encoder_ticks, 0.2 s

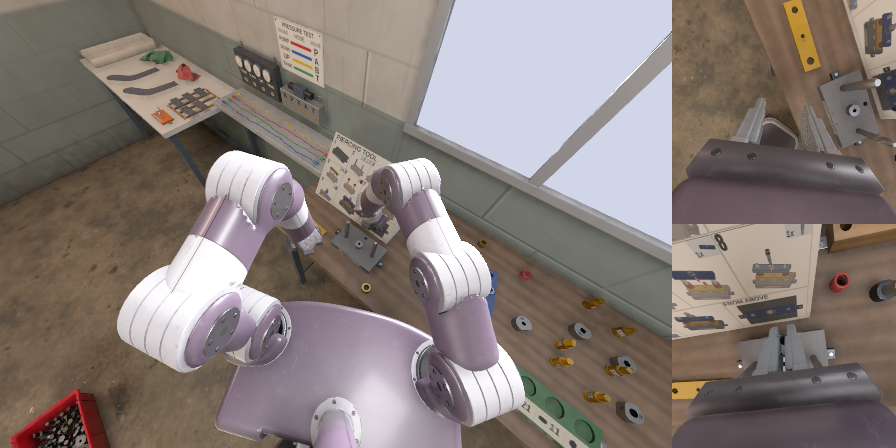R joints -28 59 7 90 -63 23 -64, 530 -28 136, 36 -21 -91, -49 -87 1, 10. L joints -10 -9 72 105 -117 17 -28, 365 195 193, 37 19 -91, 45 -89 -1, 50. Torso joints 881. Base. Camera 11 16 894, 53 12 -84, 21 -98 0
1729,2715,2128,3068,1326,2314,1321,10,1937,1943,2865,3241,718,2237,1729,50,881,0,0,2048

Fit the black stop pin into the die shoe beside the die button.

1691,2776,2139,3007,1314,2325,1376,0,1937,1945,2862,3243,721,2237,1726,50,881,0,0,2048
